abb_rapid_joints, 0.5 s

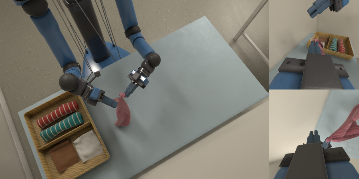R joints 2 38 112 35 -98 70, 667 -112 408, 65 54 -53, -41 -34 -85, 4. L joints -5 23 99 67 -72 -63, 627 -33 325, 37 -92 -14, -92 -35 -19, 2. Torso joints 672. Base. Camera 932 -107 1318, -29 12 -95, 49 87 -4
T_ROB_R: MoveAbsJ [2.3,37.6,112.4,35.1,-98.2,70.1], vmax, fine, tool0;
T_ROB_R: g_MoveTo 4.1;
T_ROB_L: MoveAbsJ [-5.4,23.4,99.1,67.3,-71.9,-63.0], vmax, fine, tool0;
T_ROB_L: g_MoveTo 1.8;
Set_torso [671.5];
Set_base [0.0,0.0,0.0];

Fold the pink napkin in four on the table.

T_ROB_R: MoveAbsJ [2.3,36.9,112.3,35.0,-97.6,69.7], vmax, fine, tool0;
T_ROB_R: g_MoveTo 14.1;
T_ROB_L: MoveAbsJ [-5.6,25.9,109.7,53.5,-76.2,-61.7], vmax, fine, tool0;
T_ROB_L: g_MoveTo 0.0;
